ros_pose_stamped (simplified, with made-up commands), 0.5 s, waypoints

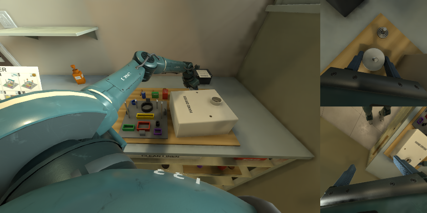R 392 -142 434, 0 0 -100, 0 100 0, 110. L 717 301 58, 47 -17 -87, -33 -94 1, 59. Base. Head 42 43. Camera 91 55 485, 54 49 -68, 67 -74 0
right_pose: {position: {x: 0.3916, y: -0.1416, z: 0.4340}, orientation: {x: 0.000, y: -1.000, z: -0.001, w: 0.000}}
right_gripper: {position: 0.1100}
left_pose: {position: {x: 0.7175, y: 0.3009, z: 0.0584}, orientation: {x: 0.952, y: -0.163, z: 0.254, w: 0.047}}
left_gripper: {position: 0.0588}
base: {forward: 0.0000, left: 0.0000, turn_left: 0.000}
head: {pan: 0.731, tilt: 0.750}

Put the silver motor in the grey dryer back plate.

right_pose: {position: {x: 0.3915, y: -0.1416, z: 0.4341}, orientation: {x: 0.000, y: -1.000, z: -0.001, w: 0.000}}
left_pose: {position: {x: 0.7028, y: 0.3075, z: 0.1597}, orientation: {x: 0.952, y: -0.163, z: 0.255, w: 0.047}}
left_gripper: {position: 0.0510}
base: {forward: -0.0003, left: 0.0000, turn_left: 0.000}
head: {pan: 0.730, tilt: 0.749}
